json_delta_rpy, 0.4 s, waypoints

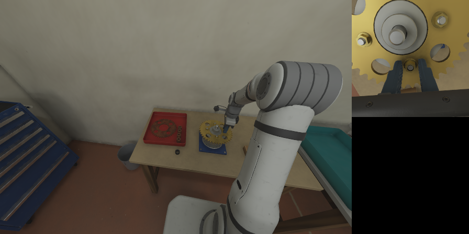R 551 -55 147, 0 0 -100, 99 -13 0, 24. Base. Head 10 42. Camera 6 165 703, 73 13 -67, 18 -98 0

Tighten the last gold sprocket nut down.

{"arm": {"position": {"x": -0.6, "y": 0.0, "z": -0.3}, "rotation": {"roll": 0.0, "pitch": 0.0, "yaw": 54.8}}, "head": {"pan": -0.1, "tilt": -0.1}}
